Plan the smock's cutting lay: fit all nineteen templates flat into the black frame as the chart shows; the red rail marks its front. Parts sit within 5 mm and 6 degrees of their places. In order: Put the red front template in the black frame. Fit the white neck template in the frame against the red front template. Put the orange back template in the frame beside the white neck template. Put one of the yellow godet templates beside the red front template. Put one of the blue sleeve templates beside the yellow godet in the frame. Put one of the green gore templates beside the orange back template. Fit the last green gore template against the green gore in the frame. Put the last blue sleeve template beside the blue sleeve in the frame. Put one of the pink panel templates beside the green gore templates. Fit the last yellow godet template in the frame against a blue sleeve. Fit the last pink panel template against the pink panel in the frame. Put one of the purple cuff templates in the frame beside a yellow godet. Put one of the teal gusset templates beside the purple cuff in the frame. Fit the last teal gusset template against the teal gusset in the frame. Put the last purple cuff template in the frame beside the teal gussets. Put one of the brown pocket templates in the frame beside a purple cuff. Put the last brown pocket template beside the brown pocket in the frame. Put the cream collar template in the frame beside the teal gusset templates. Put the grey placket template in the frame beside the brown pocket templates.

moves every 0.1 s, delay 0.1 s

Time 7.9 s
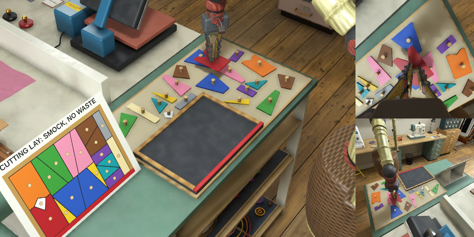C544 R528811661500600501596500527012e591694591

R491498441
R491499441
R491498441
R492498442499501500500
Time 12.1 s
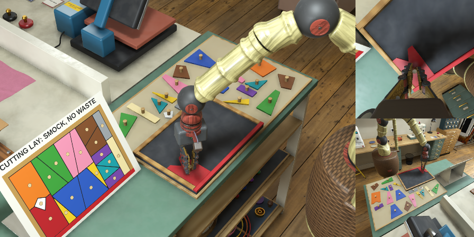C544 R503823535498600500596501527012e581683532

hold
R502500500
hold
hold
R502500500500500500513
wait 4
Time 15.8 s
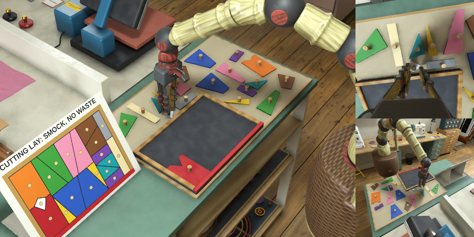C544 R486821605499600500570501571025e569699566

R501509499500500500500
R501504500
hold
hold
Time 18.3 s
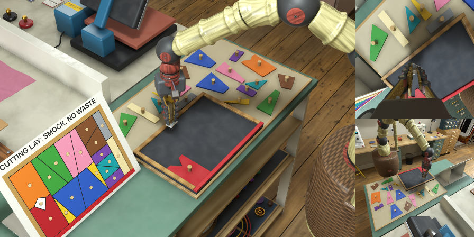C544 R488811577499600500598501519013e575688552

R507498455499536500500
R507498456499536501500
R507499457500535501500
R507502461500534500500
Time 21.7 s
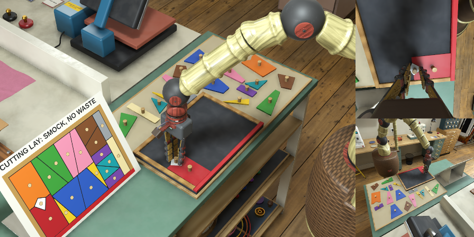C544 R493823544499600500573501431025e575688536

R509473514500501501500
R519476530500502500500
R527486543500503500500
R530493548500505500500
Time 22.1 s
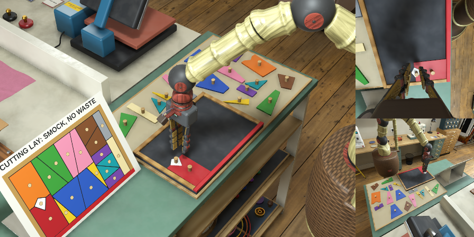C544 R498814553498600500571502430025e581682539

R531498549500507499500
R531499548500509499500
R530499548501510499500
R530498549501510500500
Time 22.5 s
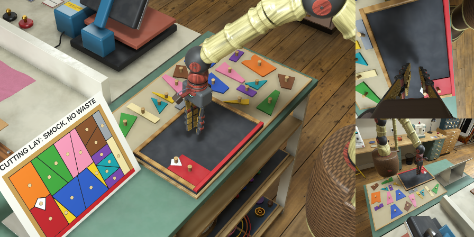C544 R511814572498600499563501423025e588679547

R530498549501511500500
R531498549501511499500
R531498549501511499500
R531499549500510499500
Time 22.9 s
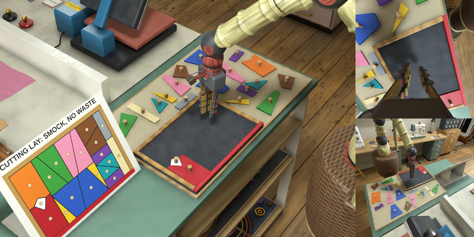C544 R523814592498600500551501414025e595677555

R531499549500510499500
R531499549501511499500
R531499549501511499500
R531499549501511499500
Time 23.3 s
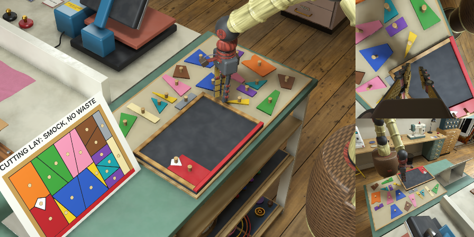C544 R536814612499600500537500407025e600677563

R531498549501511499500
R531498549501511499500
R530498549501510500500
R530499549501510500500
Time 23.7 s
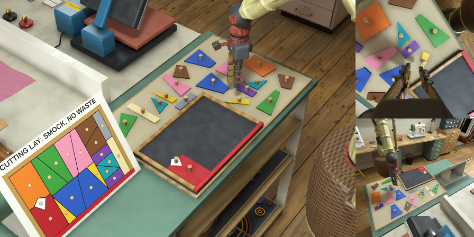C544 R549814631499600500523500403025e604678572

R530499549501511499500
R531498549501511499500
R531499549501510499500
R531499549501510500500
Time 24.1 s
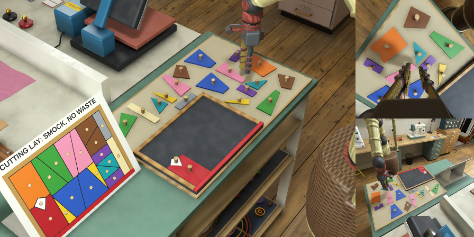C544 R562814651500600500508500400025e609681582

R529501547501509500500
R527504544501507499500
R522510535500505499500
R515514523
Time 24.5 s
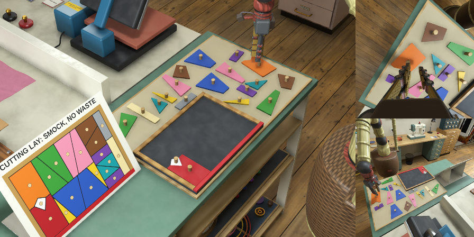C544 R574815670500600499496499400025e613685593

R508512511501502500500
R503505503
hold
R499498498
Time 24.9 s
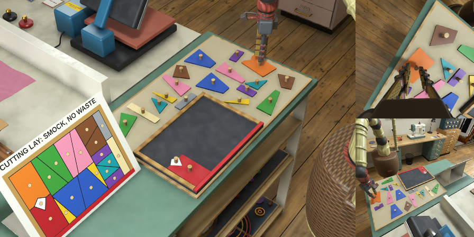C544 R577820675500600499493499400025e614690598

hold
hold
hold
R499498498
hold
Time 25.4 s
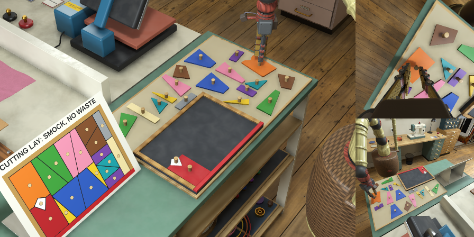C544 R577820675500600500494500400025e614690598

hold
hold
R501505496
R501511494501499500500
R501514494
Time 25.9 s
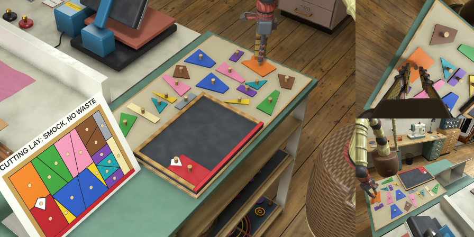C544 R576820675500600500494500400025e613690598

R500510497
R500505498501500500500
hold
R501498499
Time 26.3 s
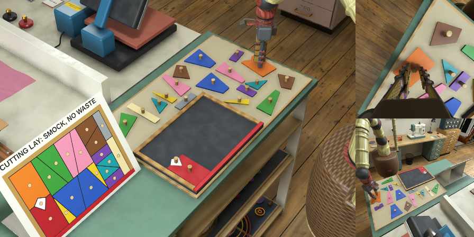C544 R576826673500600501494501400025e613692599

R501498499500500500475
hold
hold
hold
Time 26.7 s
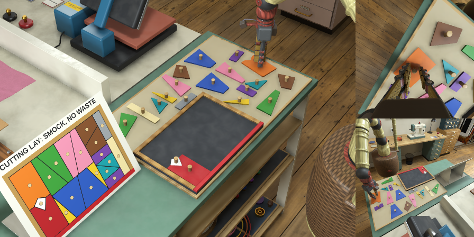C544 R576826674500600501495501400024e613691599

hold
hold
hold
hold
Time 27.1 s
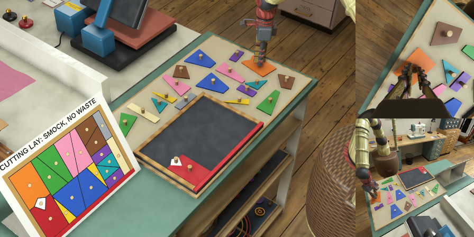C544 R576826674500600501495501400012e613692599

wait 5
R501498499
hold
hold
hold
R500483498
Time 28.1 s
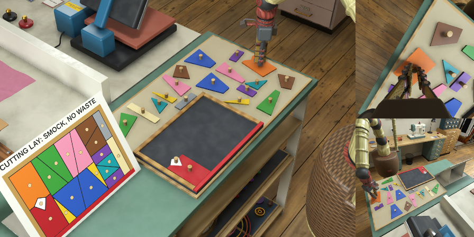C544 R577826674500600501495501400012e613691599

R498469496
R491461487500498500500
R482466475500494500500
R473477465500488500500
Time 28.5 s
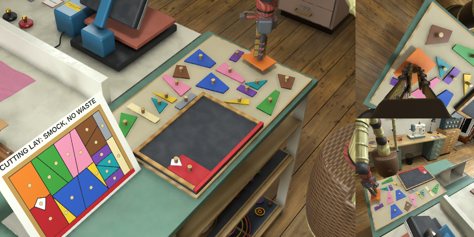C544 R574815670500600501496501400012e614686594

R468488459499483500500
R468497456499476500500
R467498457499470500500
R468499456499465500500
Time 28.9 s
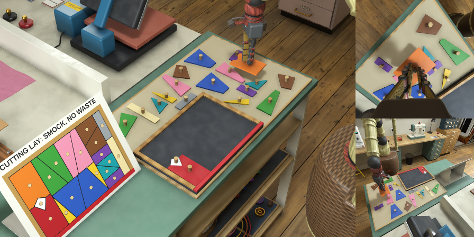C544 R561811655500600502524502403012e610681584

R468498457500463500500
R468498457499461501500
R467497457499461501500
R468498457499461500500
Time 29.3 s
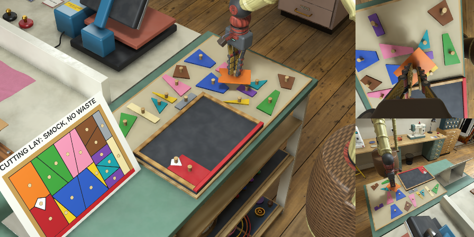C544 R547810637500600501570501429012e605679576

R468499457499461500500
R468499458499461500500
R468498458499461501500
R469498458500461501500
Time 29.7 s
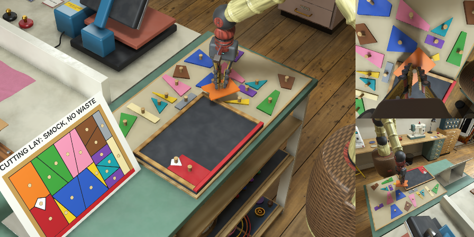C544 R532811620500600501597500477012e599678569

R469498458500462501500
R469498458499462500500
R468498458499461500500
R468499458499461501500
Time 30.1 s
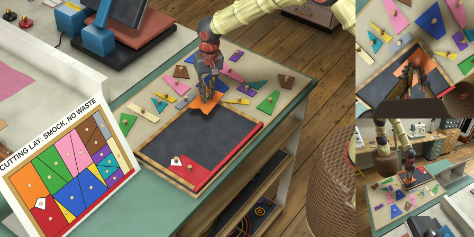C544 R518810603500600501595499532012e593679561

R468498458499462501500
R469498457499462501500
R469498457500461501500
R469498458500461501500
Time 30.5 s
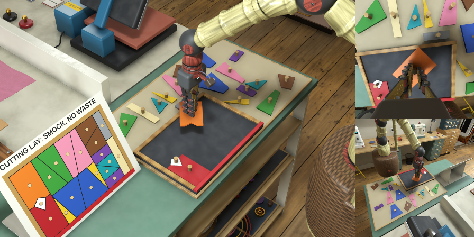C544 R504811586499600501564500577011e586681555

R468499458500462500500
R468498458499464501500
R469499458499467501500
R472501461499473501500
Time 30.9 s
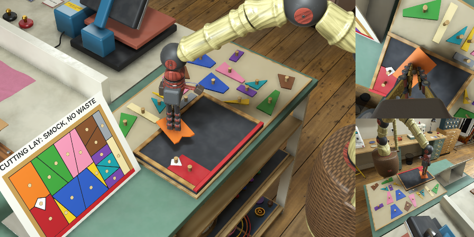C544 R490811569499600501516499599011e578685547

R475504465500479501500
R482507475499486501500
R489509484499491501500
R496506493
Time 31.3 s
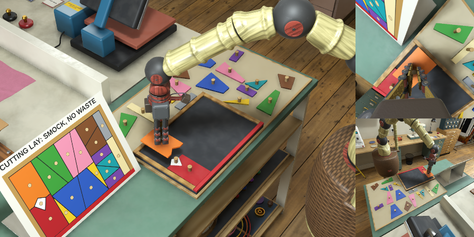C544 R479813556499600500488499599011e570690542

R500501498
hold
R502497500500500500500
R502500500
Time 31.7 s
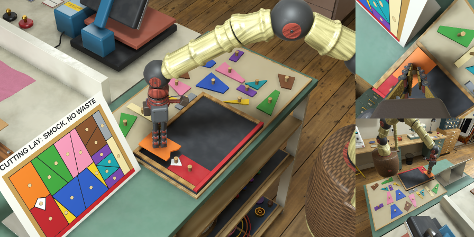C544 R479815555498600500486500599011e569691541

R501510501
R502519502500502500500
R502520501
R501513500
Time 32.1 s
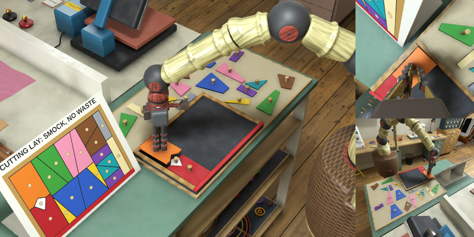C544 R479820555499600500488500599011e567694542

R501506500
R502502500
R502500499
R502500498
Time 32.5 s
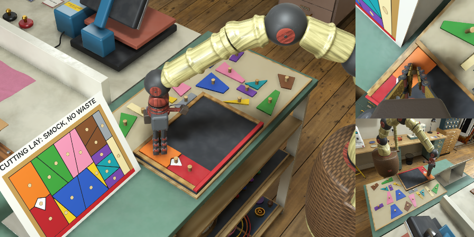C544 R479824555498600500488500599011e566696542

R502501498
R501501498
R501500499
R501499499500499500500
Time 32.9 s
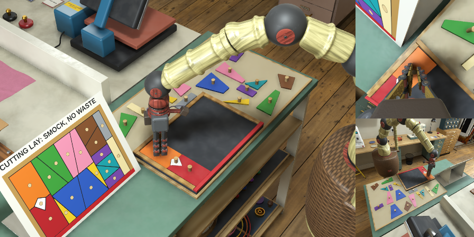C544 R479825555499600500488500599012e566696542

hold
hold
R501499499500500500513
hold
hold
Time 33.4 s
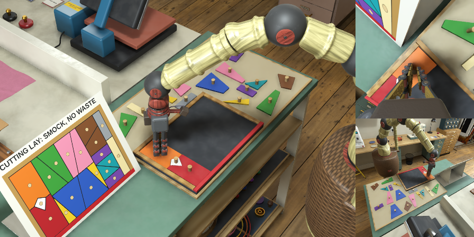C544 R479825555499600501488499599011e565696541

hold
hold
hold
hold
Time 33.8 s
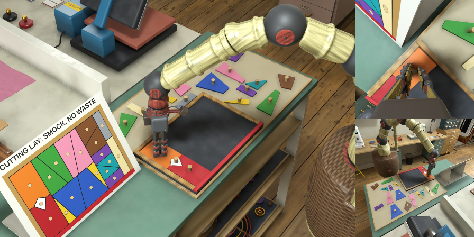C544 R479824555499600501488499599023e565696541

hold
R501492501
R501479501
R502470512500501500500
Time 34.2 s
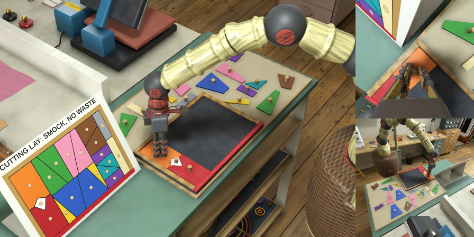C544 R479824555499600501488499599025e566696541

R504472531500504500500
R504481549499509500500
R503491558499513500500
R502497559500515500500
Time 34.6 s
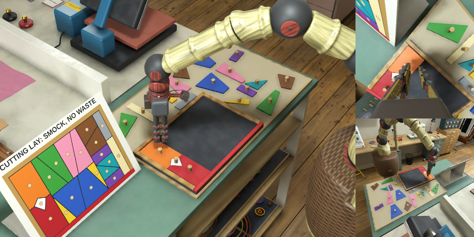C544 R480814565499600500494500600025e569692546

R503499558501517500500
R504497557501517500500
R505498558501517500500
R504498559501517500500
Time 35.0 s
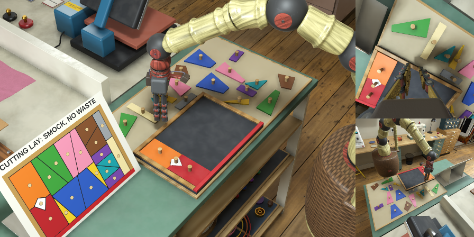C544 R481814590499600500517500599025e569695558

R503498559500517500500
R504500556500517500500
R504504553501517500500
R504509543501514500500
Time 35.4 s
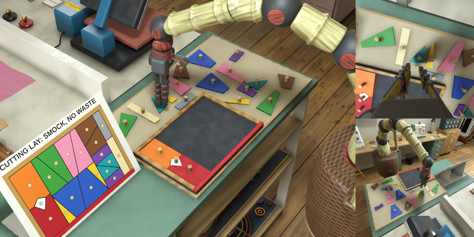C544 R482814614500600499540501591025e568701570

R502514528501510500500
R502512514501505500500
R502505505501502500500
R502499501
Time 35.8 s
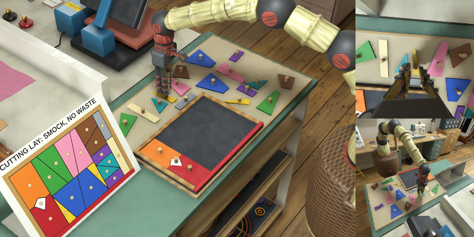C544 R483819627500600500554500584025e566708577

hold
hold
hold
hold
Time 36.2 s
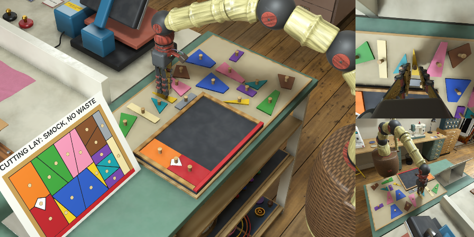C544 R483819628500600500554500584025e566708577

R502499500
hold
hold
R502498501
hold
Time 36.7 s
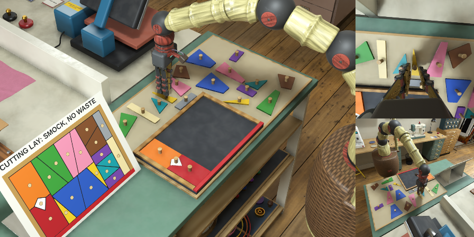C544 R483820628500600500554500584025e566708578

R502499500
R502504500
R502510500
R502513500
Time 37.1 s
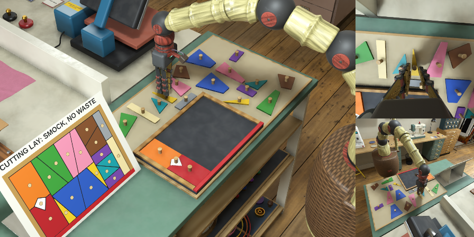C544 R484820628500600500554500584025e566709578

R501510500500501501500
hold
hold
R502498500
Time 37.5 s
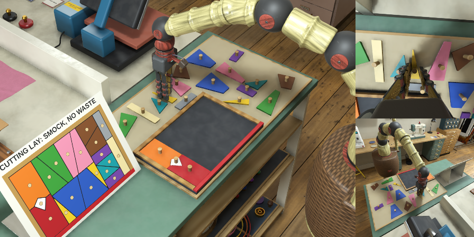C544 R484825628500600500555500584025e565711578

R502499500500500500475
hold
hold
hold
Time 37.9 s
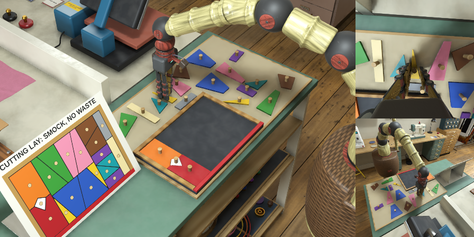C544 R484825628500600500555500584025e565711578

hold
hold
hold
hold
